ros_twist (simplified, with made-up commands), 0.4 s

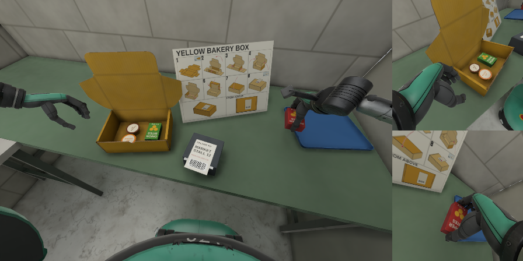R 503 -320 124, 7 -8 -99, 95 -29 9, 85, tips 15 -4 125, 21 98 127, 4 94 125, -12 95 121, -27 94 107. L 433 448 130, -17 -37 -91, -91 41 1, 40, tips 15 -19 124, 21 -74 125, 4 -74 125, -13 -75 121, -28 -77 110. Base. Head 4 46. Camera 127 6 504, 61 5 -79, 7 -100 -1

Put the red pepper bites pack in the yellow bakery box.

right_twist: {linear: {x: -0.031, y: 0.265, z: 0.013}, angular: {x: -0.01, y: 0.00, z: 0.21}}
right_gripper: {position: 0.070}
right_thumb: {thumb_x: 0.000, thumb_y: 0.000, thumb_z: 0.000}
right_index: {index_x: 0.000, index_y: 0.000, index_z: 0.000}
right_middle: {middle_x: 0.000, middle_y: 0.000, middle_z: 0.000}
right_ring: {ring_x: 0.000, ring_y: 0.000, ring_z: 0.000}
right_little: {little_x: 0.000, little_y: 0.000, little_z: 0.000}
left_twist: {linear: {x: 0.000, y: 0.000, z: 0.000}, angular: {x: 0.00, y: 0.00, z: 0.00}}
left_gripper: {position: 0.040}
left_thumb: {thumb_x: 0.000, thumb_y: 0.000, thumb_z: 0.000}
left_index: {index_x: 0.000, index_y: 0.000, index_z: 0.000}
left_middle: {middle_x: 0.000, middle_y: 0.000, middle_z: 0.000}
left_ring: {ring_x: 0.000, ring_y: 0.000, ring_z: 0.000}
left_little: {little_x: 0.000, little_y: 0.000, little_z: 0.000}
cmd_vel: {linear: {x: 0.000, y: 0.000}, angular: {z: 0.000}}
head: {pan: 0.00, tilt: 0.00}
